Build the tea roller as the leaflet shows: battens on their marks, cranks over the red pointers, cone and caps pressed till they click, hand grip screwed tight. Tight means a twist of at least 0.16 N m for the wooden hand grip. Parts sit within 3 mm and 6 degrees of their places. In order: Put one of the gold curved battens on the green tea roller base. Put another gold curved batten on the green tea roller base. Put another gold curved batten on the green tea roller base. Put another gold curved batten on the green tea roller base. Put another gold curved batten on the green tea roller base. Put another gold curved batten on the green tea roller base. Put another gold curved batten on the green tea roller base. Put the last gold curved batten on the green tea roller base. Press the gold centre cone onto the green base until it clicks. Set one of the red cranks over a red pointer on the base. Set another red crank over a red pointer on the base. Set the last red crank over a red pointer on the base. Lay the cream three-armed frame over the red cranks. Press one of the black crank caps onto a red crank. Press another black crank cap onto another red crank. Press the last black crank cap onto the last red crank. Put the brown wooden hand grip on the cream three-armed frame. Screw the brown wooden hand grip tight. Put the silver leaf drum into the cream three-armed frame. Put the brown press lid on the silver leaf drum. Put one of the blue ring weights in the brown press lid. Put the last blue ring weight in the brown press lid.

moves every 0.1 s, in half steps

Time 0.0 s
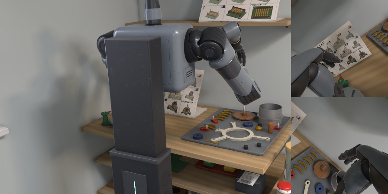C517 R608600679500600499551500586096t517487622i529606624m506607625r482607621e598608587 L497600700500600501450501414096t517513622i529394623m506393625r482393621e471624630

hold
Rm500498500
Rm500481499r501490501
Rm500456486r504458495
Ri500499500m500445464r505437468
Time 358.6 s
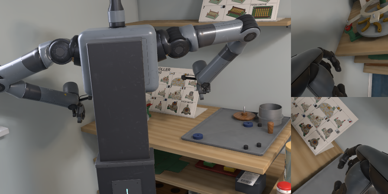C517 R567641689509599511528487595016t517524608i526569609m506544575r487541566e598545597 L406657667500600500509500400016t518476607i526431609m506456575r487460567e346577584

R453488535508504503500e502560508 L500500500
R465486532506508504500e500566500
R476484523505512506500e498566492
R491482518504516507500e497566481
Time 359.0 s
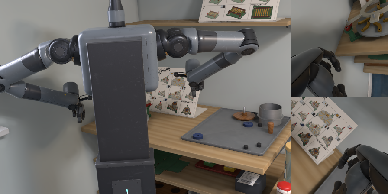C517 R560638696505599514536485592016t517524608i526569609m506544575r487541566e598558597 L406657667500600500509500400016t518476607i526431609m506456575r487460567e346577584

R507482510503520505500e495566473
R524482503501524506500e493562468
R539482493498526505500e491558460
R553484484497528504500e488554455
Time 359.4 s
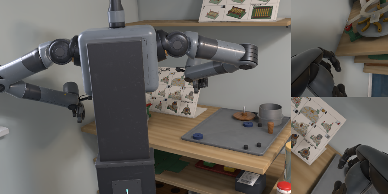C517 R567634695503599513553488584016t517524608i526569609m506544575r487541566e596572590 L406657667500600500509500400016t518476607i526431609m506456575r487460567e346577584

R563488474496528505500e487546453
R570490466496528505500e485540449
R574492460495530503500e483536450
R574494455492528502500e484528456
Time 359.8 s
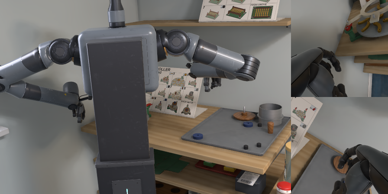C517 R583632686501600508571493570016t517524608i526569609m506544575r487541566e593581579 L406657667500600500509500400016t518476607i526431609m506456575r487460567e346577584

R569496451492526502500e484522456
R565496451492524502500e486518460
R557496453494520501500e487512466
R547498460493516499500e490510471
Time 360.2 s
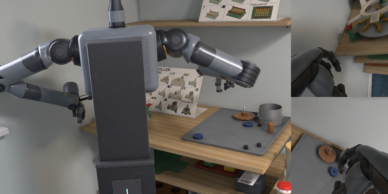C517 R596632675500600503582499558016t517524608i526569609m506544575r487541566e590585569 L406657667500600500509500400016t518476607i526431609m506456575r487460567e346577584

R537498467495512498500e492506480
R524498477497510499500e494504485
R513498486
R504500495498502501500
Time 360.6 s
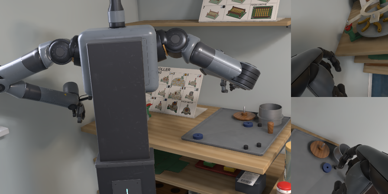C517 R601631670500600500585500553016t517524608i526569609m506544575r487541566e589586565 L406657667500600500509500400016t518476607i526431609m506456575r487460567e346577584

hold
hold
hold
Rt500499501i500501502m500500501
Rt499494508i501509510m500501512
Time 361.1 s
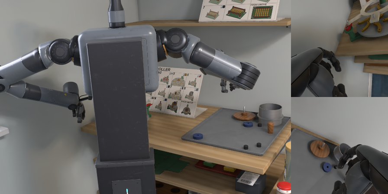C517 R601632670500600500585500553016t517524608i526569610m506544575r487541566e589586566 L406657667500600500509500400016t518476607i526431609m506456575r487460567e346577584

Rt499481515i502523515m500513533
Rt500471514i502530512m500544546
Rt500470506i502524504m500558536
Rm500543516
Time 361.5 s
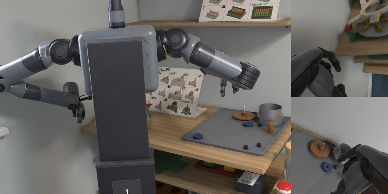C517 R601632670500600500585500553078t517496624i528600625m506581623r487541566e589586566 L406657667500600500509500400016t518476607i526431609m506456575r487460567e346577584

Ri501506498m500524501
Rm500511499
hold
Ri500501500
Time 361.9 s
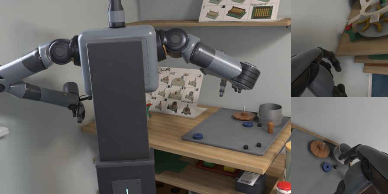C517 R601631670500600500585500553096t516488622i529606623m506606625r487541566e589586566 L406657667500600500509500400016t518476607i526431609m506456575r487460567e346577584

R501492497
R504482494
R509472482500496500500
R514464466500492500500
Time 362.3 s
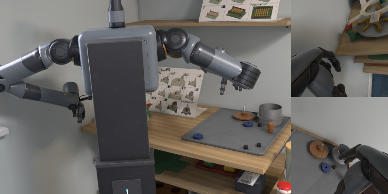C517 R602628669500600500584500554096t516487622i529606623m506607624r487541566e589584564 L406657667500600500509500400016t518476607i526431609m506456575r487460567e346577584

R523462448499486498500t500505501i499490501m500494500
R531464433500482500500t500511501i499485501m500489500
R537470423500478500500t500514502i499486501m500488500
R541474418500476500500i499488500m500488500
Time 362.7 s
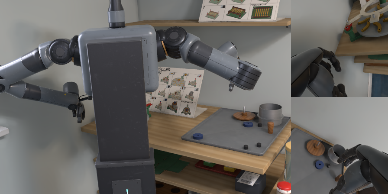C517 R609620655500600500577500564083t516496623i528592625m506597624r487541566e583581548 L406657667500600500509500400016t518476607i526431609m506456575r487460567e346577584

R543478417500476500500i499487500m500488500e443504424
R542484416499476498500t500502499i499489500m500488500e430536442
R542492416499474498500t500503498i499488500m500488500e425552460
R544498415499474498500t500507499i500495500m500488500e432548472
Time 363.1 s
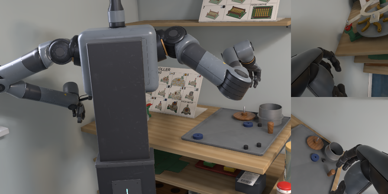C517 R618617635500600500563500578061t517503624i526578625m506583625r487541566e569586534 L406657667500600500509500400016t518476607i526431609m506456575r487460567e346577584

R541508423500478500500t500509500i500495500m500490500e446534483
R534518435500482500500t500511500i500497500m500495500e460528491
R525522453499486498500t500511500m500497500e474516493
R513526473497492499500t500500499e487506496
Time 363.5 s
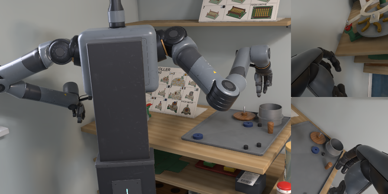C517 R625620621501600501551499586041t517515624i526573625m506573625r487541566e559592531 L406657667500600500509500400016t518476607i526431609m506456575r487460567e346577584

R505520488t501506499i500496499m500495499r500500499
R501510497t500503500i500500499m500499500r500499500
R500502500500500500500t500507500i500498500m500498500
R500500500t500512499i500496500m500496499r500500498
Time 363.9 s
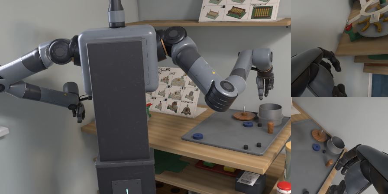C517 R626623619500600500550500587035t517520623i526571624m506571624r487540566e558593531 L406657667500600500509500400016t518476607i526431609m506456575r487460567e346577584

Rt500501500i500501501m500501500r500501500
R500502500m500503500r500500501 L500502500
R500510500m500504501e500510500 L500510500e499506503
R500522500r500500501e500522500 L500520500e497518504
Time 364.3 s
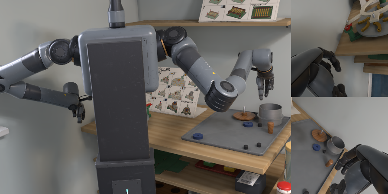C517 R626624619501600500550500587034t517522623i526572625m506572624r487540567e558593531 L406658667500600500509500400016t518476607i526431609m506456575r487460567e346578585

R500532500e500532500 L500530500e499530503
R500540500e500538500 L500540500e500540500
R500548500e498544501 L500550500e502548499
R500550500e498546501 L500552500e502550499
